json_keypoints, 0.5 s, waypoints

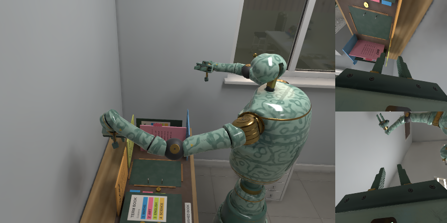R 553 -262 529, -6 97 25, -100 -6 1, 34. L 564 474 393, 27 -43 -86, 85 53 0, 34. Base. Camera -207 1197 1193, 48 -71 -52, -82 -58 3
{"right": {"points": [559.9, -377.8, 498.1, 579.5, -260.2, 528.4, 525.7, -263.7, 528.7]}, "left": {"points": [531.2, 525.4, 496.5, 586.4, 488.5, 393.0, 540.7, 459.7, 392.9]}, "base": [0.0, 0.0, 0.000]}

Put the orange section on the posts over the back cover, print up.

{"right": {"points": [558.4, -377.9, 389.7, 578.0, -260.3, 420.0, 524.2, -263.7, 420.3]}, "left": {"points": [532.0, 524.2, 366.8, 587.3, 487.3, 263.3, 541.6, 458.5, 263.3]}, "base": [0.2, -0.1, -0.001]}
